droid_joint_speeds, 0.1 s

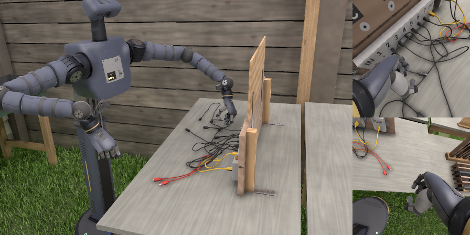R joints -32 85 17 125 76 -55 48, 387 -328 192, -26 33 -91, 95 -8 -30, 13, tips 18 27 106, 17 67 108, 6 43 74, -10 40 66, -21 39 60. L joints 65 63 -91 73 111 -50 -4, 518 383 86, -40 -32 -86, -92 20 35, 14, tips 18 -27 107, 17 -68 108, 6 -44 75, -10 -40 66, -21 -39 60. Torso joints 784. Base. Camera 1298 -1139 828, -54 75 -38, 82 56 -5

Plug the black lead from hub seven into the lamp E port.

[0.00, -0.01, 0.00, 0.00, 0.00, 0.00, 0.00, 0.86, 0.000, 0.000, 0.000, 0.000, 0.000, 0.000, 0.000, 0.000, 0.000, 0.000, 0.000, 0.000, 0.000, 0.000, 0.000, -0.50, -0.36, 0.48, -0.70, 0.76, -0.25, -1.80, 0.86, 0.000, 0.000, 0.000, 0.000, 0.000, 0.000, 0.000, 0.000, 0.000, 0.000, 0.000, 0.000, 0.000, 0.000, 0.000, 0.000, 0.000, 0.000, 0.00]
